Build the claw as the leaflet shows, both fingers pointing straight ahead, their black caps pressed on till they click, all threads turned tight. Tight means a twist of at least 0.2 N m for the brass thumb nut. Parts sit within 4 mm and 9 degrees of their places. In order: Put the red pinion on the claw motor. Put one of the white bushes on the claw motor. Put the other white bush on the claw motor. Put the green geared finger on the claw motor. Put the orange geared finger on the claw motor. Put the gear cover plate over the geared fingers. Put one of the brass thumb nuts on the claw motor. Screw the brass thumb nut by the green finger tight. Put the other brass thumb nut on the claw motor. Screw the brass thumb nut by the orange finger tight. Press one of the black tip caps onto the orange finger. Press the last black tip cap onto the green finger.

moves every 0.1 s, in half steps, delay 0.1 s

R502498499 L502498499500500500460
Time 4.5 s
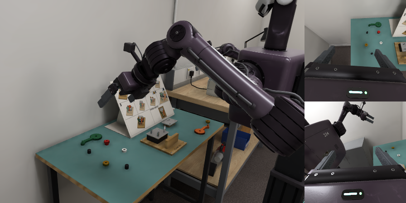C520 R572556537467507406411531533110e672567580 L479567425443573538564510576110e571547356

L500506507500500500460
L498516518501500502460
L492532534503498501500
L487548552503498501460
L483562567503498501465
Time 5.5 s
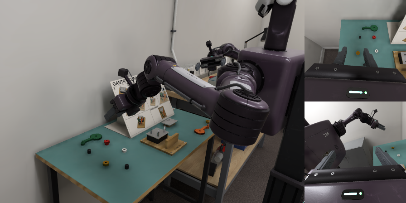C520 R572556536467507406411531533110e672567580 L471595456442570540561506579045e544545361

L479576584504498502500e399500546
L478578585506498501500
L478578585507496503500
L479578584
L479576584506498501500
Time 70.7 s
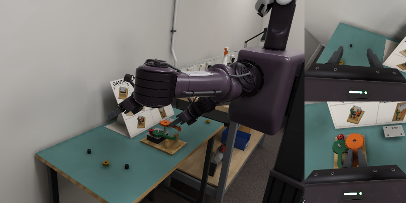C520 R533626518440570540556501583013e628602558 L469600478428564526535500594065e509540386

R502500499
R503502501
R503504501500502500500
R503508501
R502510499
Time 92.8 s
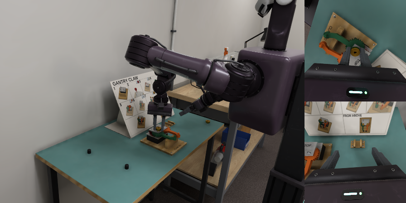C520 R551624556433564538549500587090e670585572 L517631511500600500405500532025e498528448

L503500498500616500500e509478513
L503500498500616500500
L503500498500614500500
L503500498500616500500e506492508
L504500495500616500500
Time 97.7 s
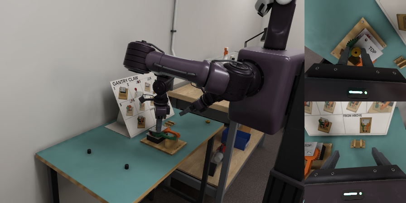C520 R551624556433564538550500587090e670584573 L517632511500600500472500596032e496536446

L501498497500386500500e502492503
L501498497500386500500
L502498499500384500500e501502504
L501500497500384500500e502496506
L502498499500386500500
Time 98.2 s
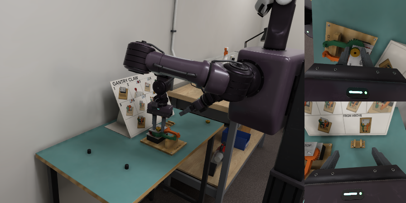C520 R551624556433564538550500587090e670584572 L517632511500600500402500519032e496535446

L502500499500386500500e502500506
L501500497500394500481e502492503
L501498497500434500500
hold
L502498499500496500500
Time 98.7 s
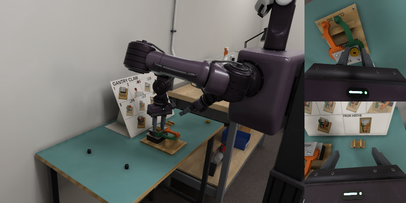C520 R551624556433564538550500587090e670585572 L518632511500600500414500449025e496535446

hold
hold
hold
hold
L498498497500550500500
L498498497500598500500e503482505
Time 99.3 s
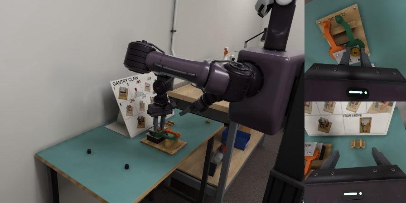C520 R552624556433564538550500587090e670585572 L517632511501600500408500461025e496535446

L498500497501614502500
L499500496501616502500
L501500497500616500500e508476512
L501500497498616501500
L501500497500616500500
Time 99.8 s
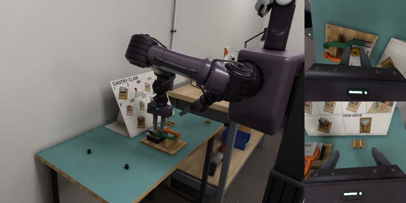C520 R551624556433564538550500587090e670585572 L517632511500600500423500564025e498529448

L501500497500614500500e508478512
L502500496500614500500
L501500494500614500500
L501500494500614500500e503494505
L501500494500614500500
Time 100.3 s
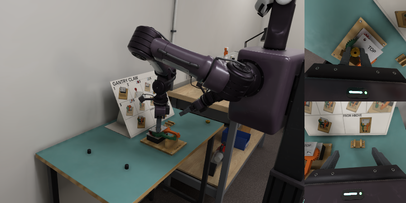C520 R551624557433564538550500587090e670585572 L517632511500600500521500598025e499524450

L501500494500614500500e500498500
L501500494500614500500
L501500494500614500500e497506499
L501498494500616500500
L500498493500616500500e500502500
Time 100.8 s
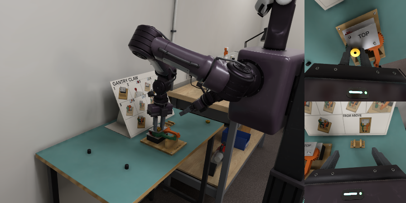C520 R551624556433564538550500587090e670585572 L517632512500600500596500526025e500523450

L500498493500614500500e498508501
L500498493500614500500
L500498493500614500500e501504504
L498498494498614501500
L498498494498614501500e498504501
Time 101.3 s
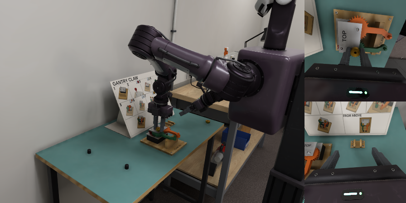C520 R552624557433564538550500587090e670585572 L518632512500600500568500427025e500523450

L498498494498614501500
L498498494500606500510
L498498494500566500507
L498498494498524501500
hold
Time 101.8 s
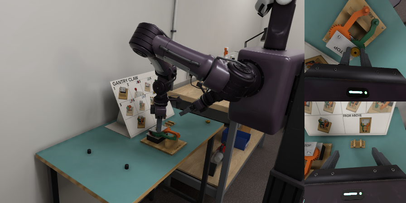C520 R552624556433564538549500587090e670585572 L517632511500600500501500400034e500521450

L499498498
hold
hold
hold
hold
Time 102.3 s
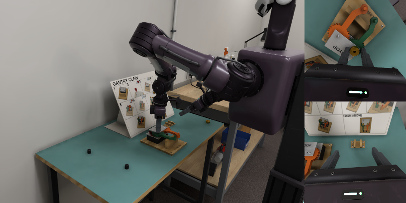C520 R551624556433564538549500587090e670585572 L517632511500600500502500400032e500521451

hold
L502498499500452500500
L502498499500402500500
L501500497500386500500
L501500497501386502500
L502500496500386500500e494520494
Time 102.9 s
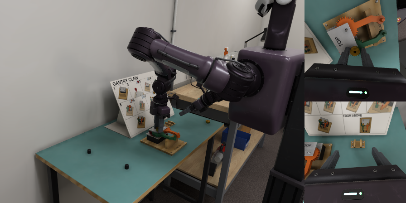C520 R551624556433564538550500587090e670585572 L517632511500600500565500424032e498527448

L502498496500386500500
L502498499500386500500
L502500499500386500500
L500500500500384500500e496522501
L499498498500384500500
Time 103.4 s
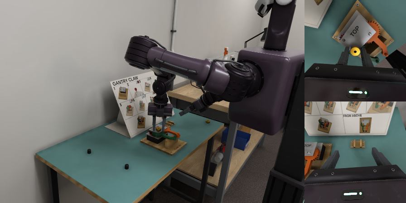C520 R551624556433564538550500587090e670585572 L517632511501600500597500522032e496533447

L501498497500386500500
L502500499498388501500e498516504
L502500499498386501500e502494506
L502498499501386502500
L502498499501386502500e499506498
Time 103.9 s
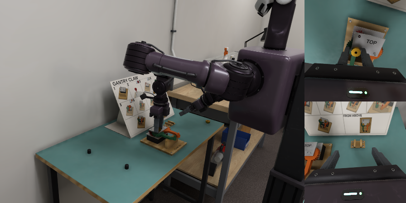C520 R551624556433564538549500587090e670585572 L517632511500600500525500597032e496536446

L503498498500386500500e502496506
L502498499500386500500
L501498497500386500500e501504504
L501500497500386500500e502496506
L502500499500386500500e501500504
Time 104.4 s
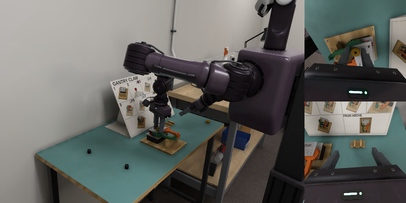C520 R551624556433564538549500587090e670585572 L517632511500600500426500567032e496535446

L502500499500384500500e502498506
L501498497500384500500e500494500
L502498499500386500500
L502498499500394500481
L501500497500434500500
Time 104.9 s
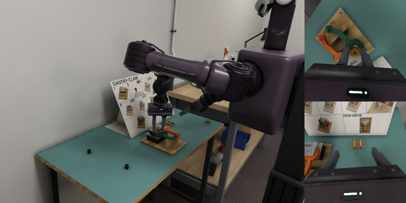C520 R551624556433564538550500587090e670585572 L517632511500600500406500466032e496537446

L501500497500476500500
hold
hold
hold
hold
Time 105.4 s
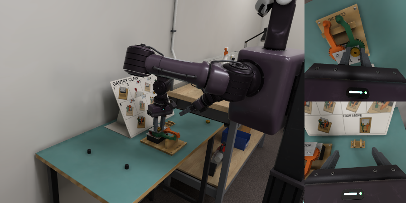C520 R552624556433564538550500587090e670585572 L518632511500600500415500448025e495538446

hold
L498498497500550500500e502486503
L498498497500598500500
L499498498501614502500
L501498497500616500500e503476505
L501498497500614500500
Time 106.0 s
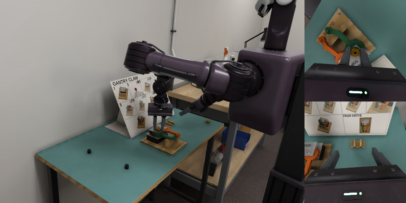C520 R551624556433564538550500587090e670585572 L517632511500600500401500514025e496534447

L501498497500614500500
L501498497500616500500e508478512
L501498497500614500500
L502498496500612500500
L502498496500614500500e508474509
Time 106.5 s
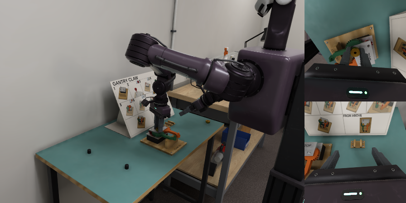C520 R551624556433564538550500587090e670585572 L517632511500600500466500594025e498528448

L502498496500616500500
L502498496500616500500
L501498494500614500500e503494505
L501498494500614500500
L501498494500614500500e500498500
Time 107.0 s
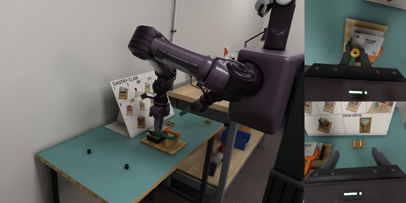C520 R551624557433564538550500587090e670585572 L517632512500600500568500573025e500523450

L501498494500614500500
L501498494500614500500e497506499
L500498493500614500500
L500498493500614500500e500502500
L500498493500614500500e500502500
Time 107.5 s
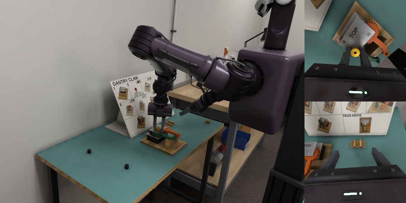C520 R552624557433564538550500587090e670585572 L517632512500600500597500474025e500523450

L500498493498614501500e499504503
L498498494498614501500e498502501
L498498494500614500500
L498498494500606500510
L498498494498566501507
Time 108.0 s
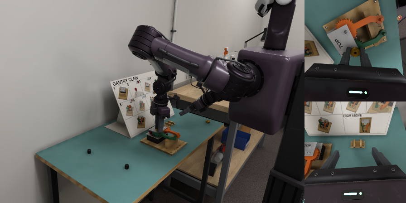C520 R552624556433564538550500587090e670585572 L518632511501600500522500403025e500522450

L498498494498522501500
hold
hold
hold
hold
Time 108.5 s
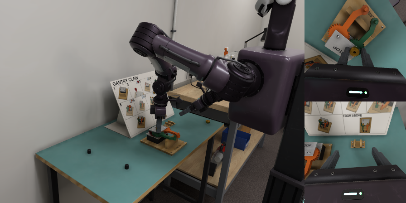C520 R551624556433564538549500587090e670585572 L517632511500600500503500400032e501521451

hold
hold
hold
L502498499501452502500
L502498499501404502500
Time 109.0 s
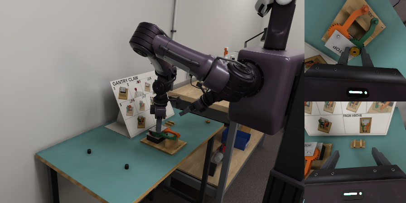C520 R551624556433564538550500587090e670585572 L517632511500600499508499400032e500522450

L501500497500388500500
L499500498500386500500
L501500497500384500500e492522496
L502498499500384500500
L502498499501386502500
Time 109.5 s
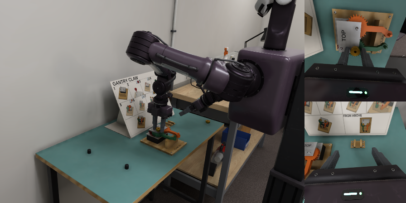C520 R551624556433564538550500587090e670584572 L517632511500600499592500460032e497529448

L502500499501386502500
L502500499500386500500e495518496
L501498497500386500500
L501498497500386500500
L502498499500386500500
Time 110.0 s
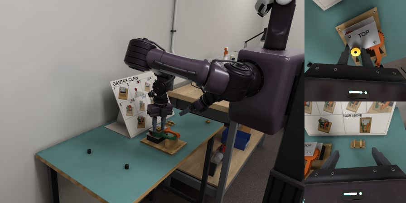C520 R551624556433564538550500587090e670585572 L517632511500600500578500563032e496535446

L502500499500386500500e502500506
L502500499500386500500e503494508
L502498499500386500500
L501498497500386500500e501498502
L501500497500386500500
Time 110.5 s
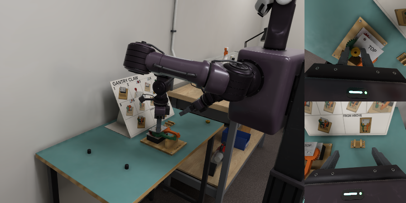C520 R551624556433564538550500587090e670585572 L517632511500600500480500598032e496536446

L502498499500386500500e502502506
L501498497500384500500e503494508
L502498499500386500500
L502500499500386500500e501504504
L501500497500386500500e502494503
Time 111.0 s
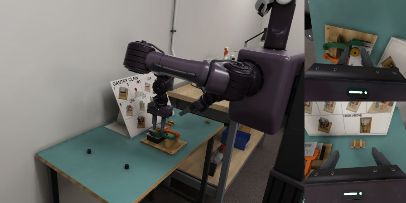C520 R551624556433564538550500587090e670584573 L517632511500600500404500528032e496536446

L502498499500386500500
L502498499500394500481
L501498497500434500500e498508501
L501500497500476500500
L502498499
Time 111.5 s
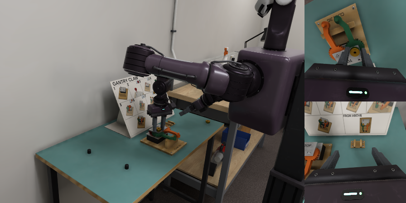C520 R551624556433564538549500587090e670584572 L517632511500600500415500447026e495537446

hold
hold
hold
hold
L498500497500550500500
L498500497500598500500
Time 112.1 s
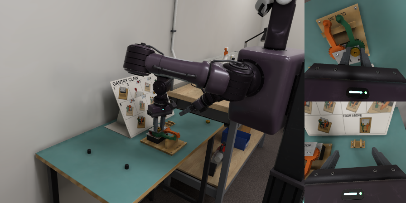C520 R552624556433564538550500587090e670584572 L517632511500600500408500460025e496537446

L499500498500614500500e504476507
L501500497500616500500
L501500497500616500500
L501500497500616500500e506480508
L501500497500614500500
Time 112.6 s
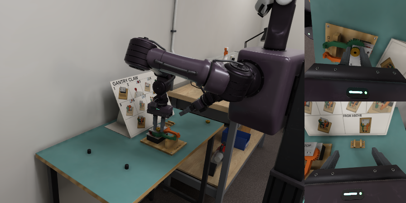C520 R551624556433564538550500587090e670585572 L517632511500600500422500562025e497531447

L501500497501614502500
L501500497501614502500e509478513
L502500496500616500500
L502500496500614500500e509474511
L502500496500614500500
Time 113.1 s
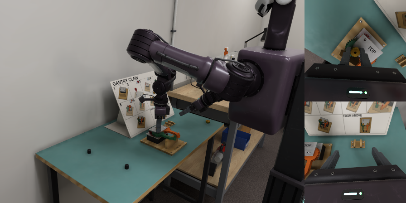C520 R551624556433564538549500587090e670585572 L517632511500600500519500598025e499525450

L501500494500614500500e501496502
L501500494500614500500
L501500494500616500500e498504501
L501500494500614500500
L501500494500614500500e498506501
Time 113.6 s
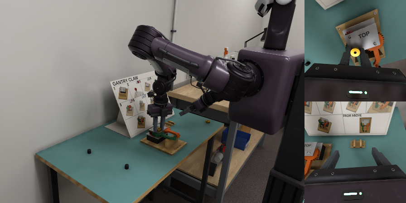C520 R551624556433564538550500587090e670584572 L517632512500600500596500528025e500523450

L501500494500614500500
L501500494500616500500e498506501
L498500494500614500500
L498500494500614500500e498506501
L498500494498614501500
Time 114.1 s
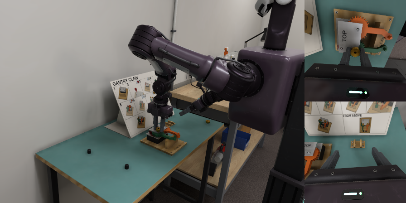C520 R552624556433564538550500587090e670585572 L518632511501600500569500428025e499524450

L498500494499614503500
L498500494501606502510
L499498496500566500507
hold
hold
